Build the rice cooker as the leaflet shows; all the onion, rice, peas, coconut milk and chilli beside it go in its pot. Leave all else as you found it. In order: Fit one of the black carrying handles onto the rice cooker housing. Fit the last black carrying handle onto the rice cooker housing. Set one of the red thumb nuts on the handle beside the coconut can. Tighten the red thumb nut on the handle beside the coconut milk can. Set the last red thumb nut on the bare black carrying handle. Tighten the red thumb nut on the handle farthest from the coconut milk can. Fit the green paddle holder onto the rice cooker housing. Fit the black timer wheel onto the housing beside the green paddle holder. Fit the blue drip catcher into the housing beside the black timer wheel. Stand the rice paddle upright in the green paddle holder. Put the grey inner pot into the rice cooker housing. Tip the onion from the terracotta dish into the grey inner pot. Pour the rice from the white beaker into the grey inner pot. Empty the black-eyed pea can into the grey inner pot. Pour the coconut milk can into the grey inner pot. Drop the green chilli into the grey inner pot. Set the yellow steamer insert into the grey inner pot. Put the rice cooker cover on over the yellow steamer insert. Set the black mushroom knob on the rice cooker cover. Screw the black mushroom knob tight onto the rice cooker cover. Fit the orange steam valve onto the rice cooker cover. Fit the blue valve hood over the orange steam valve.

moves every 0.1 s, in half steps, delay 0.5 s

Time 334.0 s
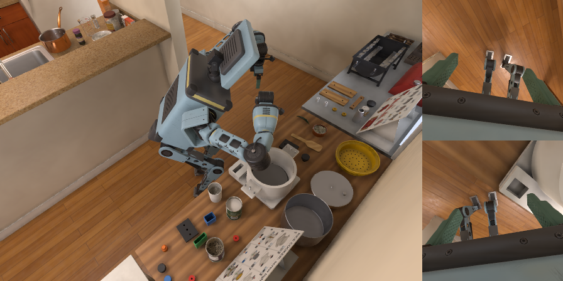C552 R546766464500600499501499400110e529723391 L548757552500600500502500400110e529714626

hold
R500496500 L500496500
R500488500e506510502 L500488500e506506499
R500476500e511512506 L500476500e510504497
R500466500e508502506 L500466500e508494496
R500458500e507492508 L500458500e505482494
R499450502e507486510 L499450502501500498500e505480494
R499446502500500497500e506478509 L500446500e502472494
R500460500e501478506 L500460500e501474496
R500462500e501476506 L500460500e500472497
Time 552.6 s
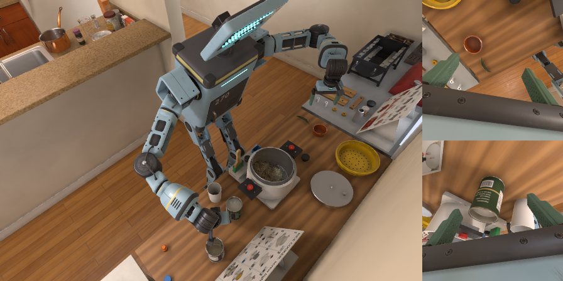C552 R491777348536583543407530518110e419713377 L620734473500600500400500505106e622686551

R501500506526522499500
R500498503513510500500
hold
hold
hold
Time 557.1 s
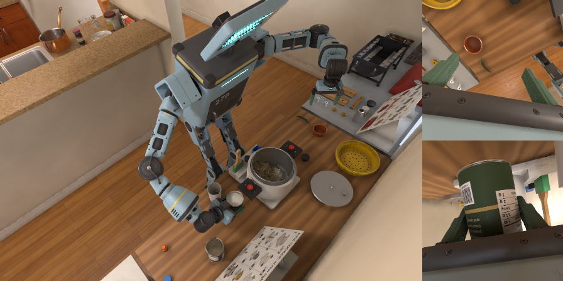C552 R507777367565548558433501574075e417720380 L620734473500600500400500505106e622686551

R563444525501492498500e539492482
R573456530500492500500e553502483
R579466532500492500500e562508484
R583478533501492498500e571510486
R583490533500492500500
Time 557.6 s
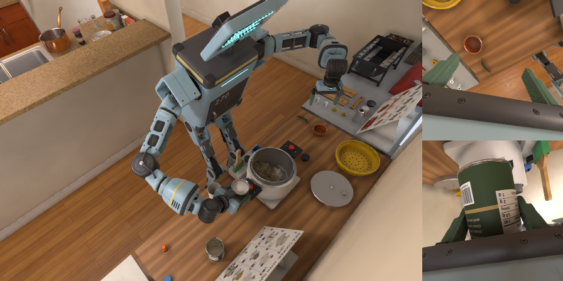C552 R514756370564548560431501573075e415714379 L620734473500600500400500505106e622686551

R585496534500492500500
R580506533497492500500
R569510528483492500500
R552506517464494501500
R530500507452498501500
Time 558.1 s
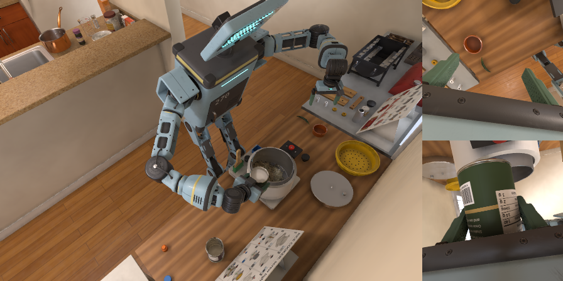C552 R537747379559548565426500567075e434715373 L620734473500600500400500505106e622686551

R508496499449500501500
R498496496454500501500
R496498495463500502500e493468492
R498502496469500501500
R500502497472500501500
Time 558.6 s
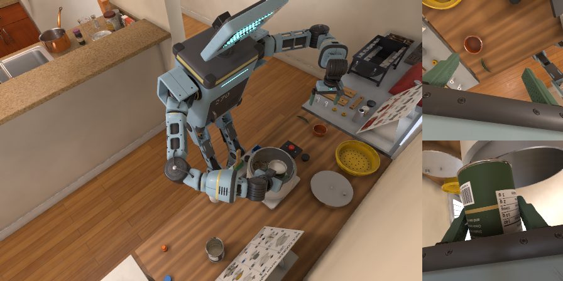C552 R553749385554559559422511561075e449715373 L620734473500600500400500505106e622686551

R500504500472500501500
R500504500472500501500
R499506502472500501500
R499506502472500501500
R499506502472500501500
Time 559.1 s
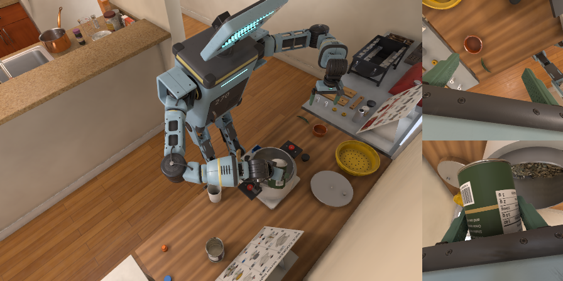C552 R553749384553579531421532552075e447706370 L620734473500600500400500505106e622686551

R499506502473500502500
R499504502473500502500e511488498
R499506502473500502500
R500506503474500501500
R500508503474500501500
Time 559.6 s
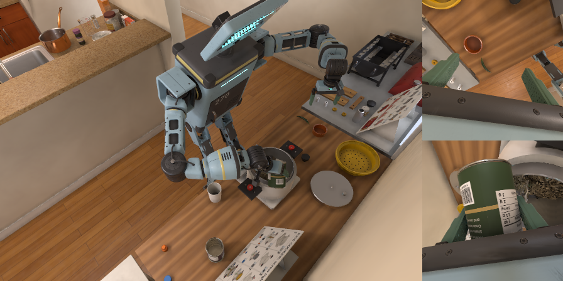C552 R553751384552585509421544542075e449703370 L620734473500600500400500505106e622686551

R499508504474500501500
R499506504473500502500
R499504504473500502500
R501504506474500501500
R500504507473498499500
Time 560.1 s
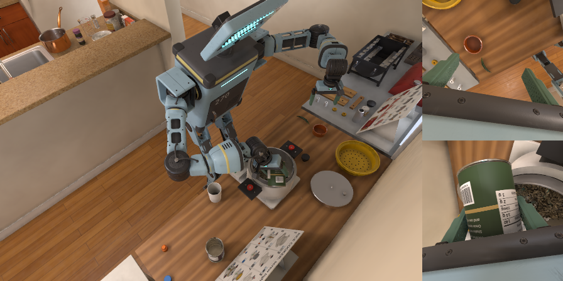C552 R553753385551585488420552530075e452702370 L620734473500600500400500505106e622686551

R500504507472500501500e528500503
R500500510470500503500
R500498510470500503500
R500496510472500501500
R500496513472500501500
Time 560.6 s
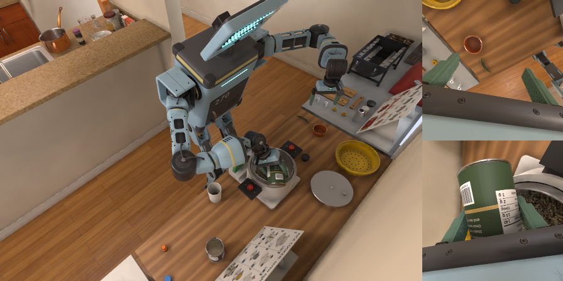C552 R553755386550580468419557516074e457703370 L620734473500600500400500505106e622686551

R500492513469500501500
R501490516466500502500
R501488518463500502500e552500517
R501486518463500502500e556498519
R501486516469500501500e545498517
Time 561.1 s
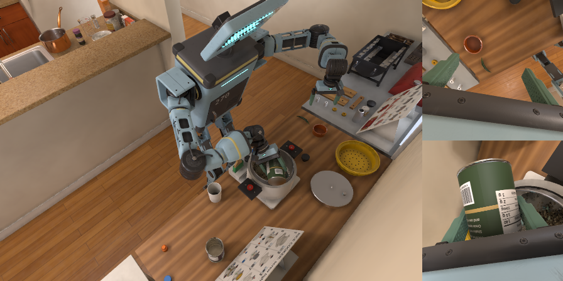C552 R554754389549569447418558500074e466704372 L620734473500600500400500505106e622686551

R499490512477500500500
R500494507487500500500
hold
hold
hold
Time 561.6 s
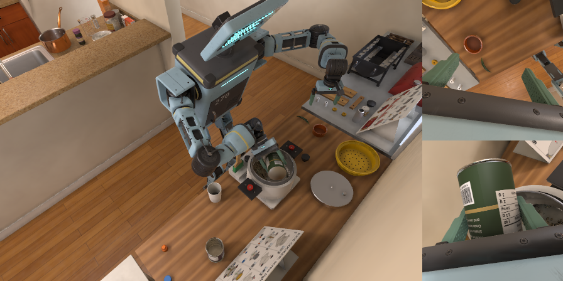C552 R554751394548550428417553482074e479705376 L620734473500600500400500505106e622686550

hold
hold
hold
hold
hold
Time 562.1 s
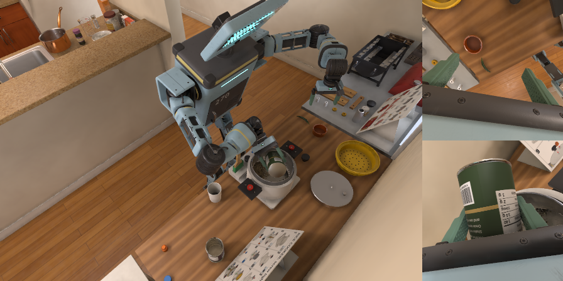C552 R554750395548546425417552479074e481705378 L620734473500600500400500505106e622686550

hold
hold
hold
hold
hold
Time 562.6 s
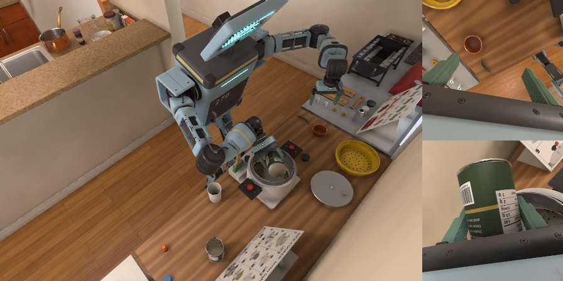C552 R554751395548546425417552479074e481705377 L620734473500600500400500505106e622686551

R501502496508500499500
R500504490518500499500
R499510482537500498500
R498514476554500498500e429492474
R497516470567500498500e415486473
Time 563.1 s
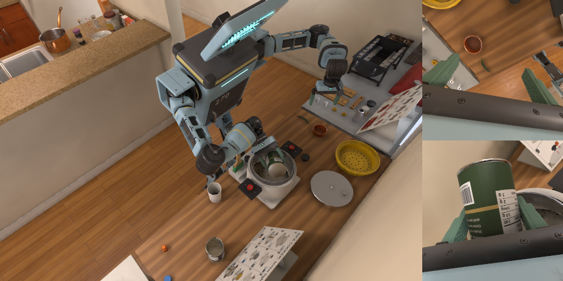C552 R554751395548546425417552479074e481705377 L620734473500600500400500505106e622686551

R499512472572500497500e413488476
R498506476575500497500e419490484
R496496482575500497500
R491482486574502496500
R479480484575502494500
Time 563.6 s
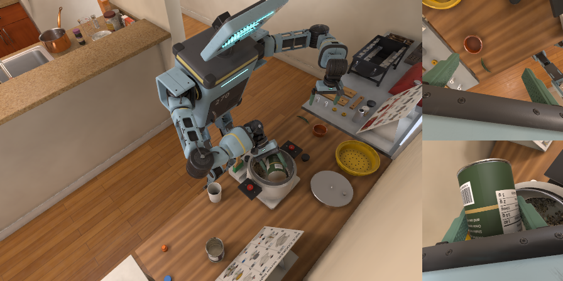C552 R554753390548567443418557497074e471704374 L620734473500600500400500505106e622686551

R451480478566504490500
R426484472557508488500
R410488470554512488500
R409492468551512489500
R410498467549510492500
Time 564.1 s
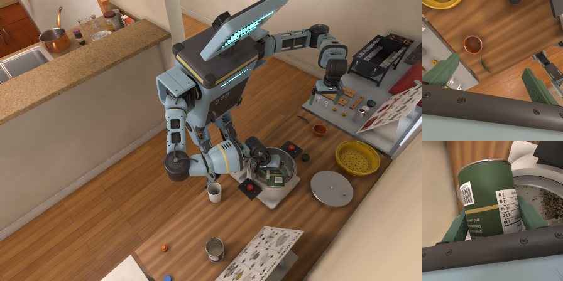C552 R551751384552586504421546540074e447702369 L620734473500600500400500505106e622686551

R411508468549506495500e432502524
R416530472546504495500e452508521
R427552474541504496500e470520517
R444576481531502499500e492530511
R462590487521502498500
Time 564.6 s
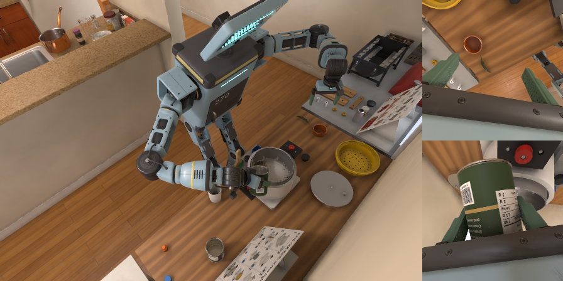C552 R528749374562570536430528566074e420705374 L620734473500600500400500505106e622686551

R476596492516500499500
R479598494512500501500
R482592494509500502500
R484580495507500500500
R491568498504500501500
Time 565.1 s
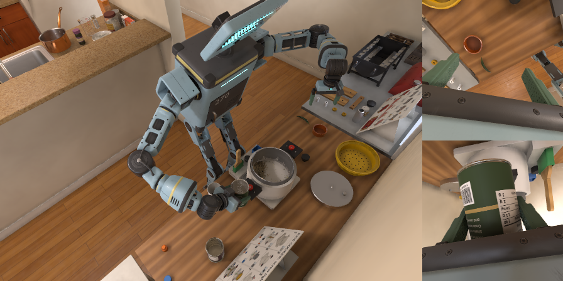C552 R510765368566552554433507574074e414711378 L620734473500600500400500505106e622686551

R497558500
R500542500
R500530500e516510499
R498520499
R500516500
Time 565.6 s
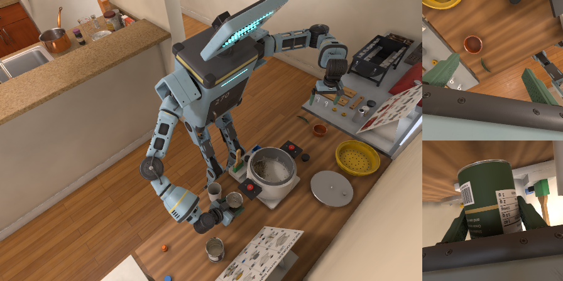C552 R506786367565548559433500574074e420721380 L620734473500600500400500505106e622686551

hold
R500504500
hold
hold
R500502500500500500526 L501508506500496500494
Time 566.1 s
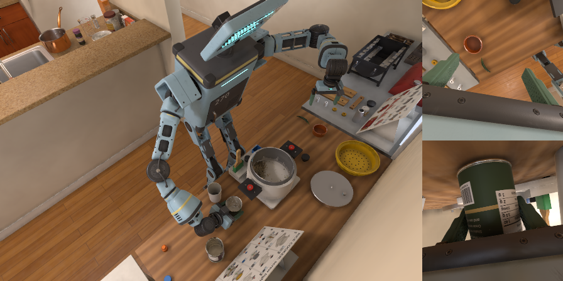C552 R505796367565548559433500574074e425727381 L620734473500600500400500505106e622686551

R498500499 L502518514500492500500
R496490495 L503534530500486500494
R488480489 L503550542500480500500
R474468478 L503566555500474500494
R464456468 L505576564500470500500
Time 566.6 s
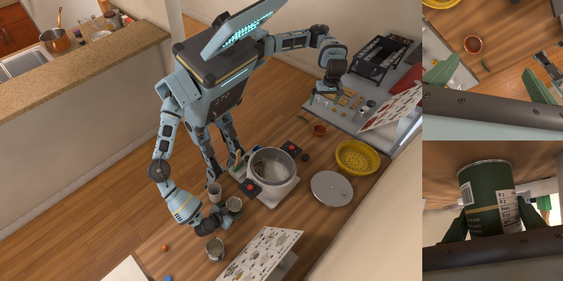C552 R505796367565548559433501574084e425727381 L620734474500600500400500504100e622686551

R457446460 L505582569500468500494
R456444459499498502500 L505582566500468500500
R459442464491492498500 L505584564500468500494
R471442475479482494500 L505584564500468500500
R488446493462468491500 L506586562500470500494
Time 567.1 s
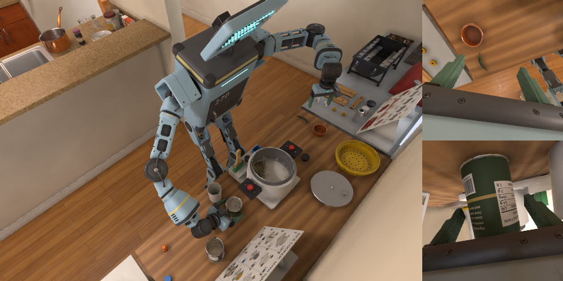C552 R500790362565548558433501574100e422723380 L621749486500600500401500483088e619691563

R503450510448456489500 L507582560500470500500
R509452514442450487500 L506574555500474500494
R512452514439448484500e484460495 L503562545500478500500
R512452514439446484500e485462496 L501544531500484500494
R512452514442446487500e486466499 L503526520500490500500
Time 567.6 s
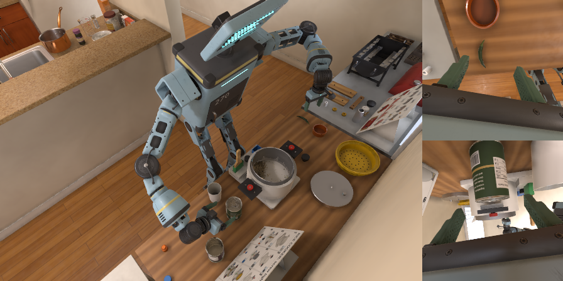C552 R492776355561553559426510567100e417716379 L622770502500600500409500458071e614694575

R510452513446444489500 L501510508500496500494
R513450512449440491500
R512450514454436495500 L500500500500500500494
R512452514457432500500
R510454513461428505500
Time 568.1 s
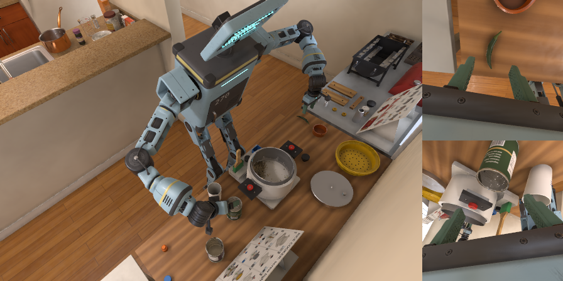C552 R495761359542579546411545503100e411704378 L623787514500600500420500440058e610696582

R510454513464428508500
R510452513466428509500
R509452512467430510500e539478485
R510458510471438508500
R510464507475446506500
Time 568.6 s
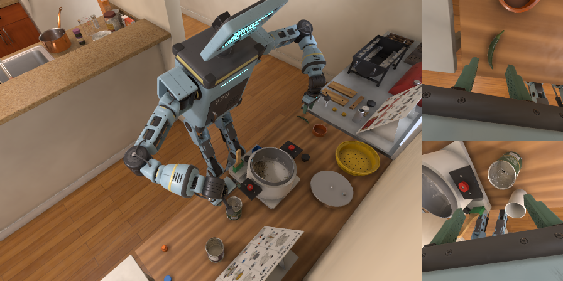C552 R498748362521594527433534434100e416700375 L623787515500600500421500439046e610696582

R508474506481460506500
R505484504488476503500
R502494501
R500498500500498500500
hold
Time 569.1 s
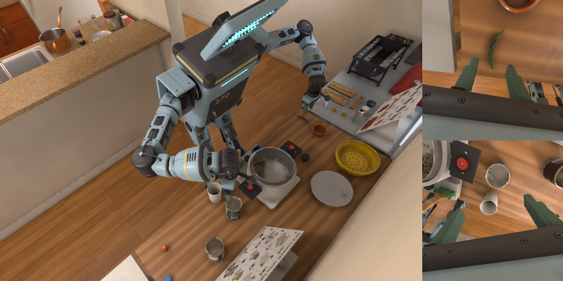C552 R501736365503600505484506401100e425696371 L623787514500600500420500439046e610696582

R500500500500500500500
hold
L500508500500502500500
L500518500
L502534501500504500500
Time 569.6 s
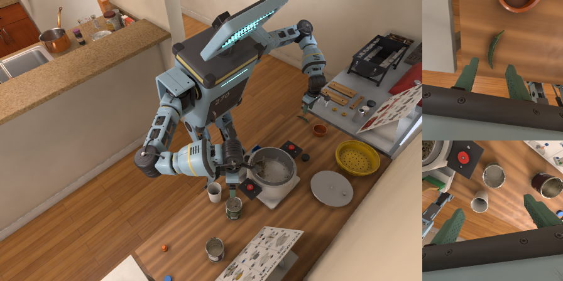C552 R502734366501600500495500400100e427695371 L623787514500600500420500439046e610696582

L503548502500504500500
L502558501500506500500
L502562501500506500500e513518472
L502554501500504500500
L503540500
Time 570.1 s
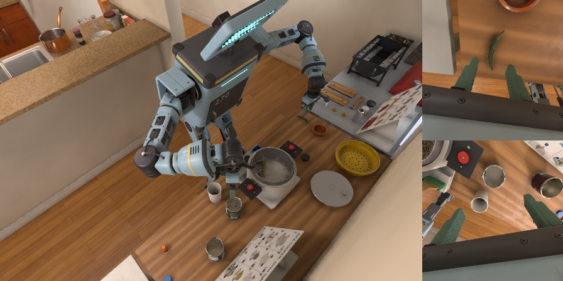C552 R502734366501600500495500400100e427695371 L623791514500600500419500441046e610697581

L500528500
L500520500
L500510500
hold
L500500500
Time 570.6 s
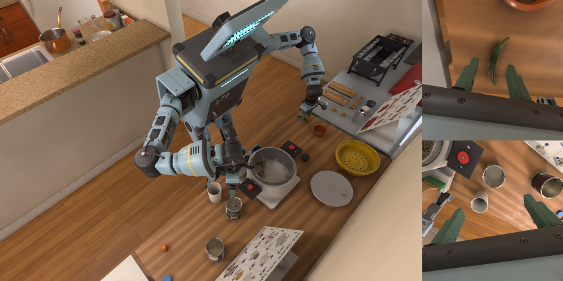C552 R502734366501600500495500400100e427695371 L623804515499600500417499444046e613701575

L500500500498500499497
hold
hold
L500500500500500500497
hold
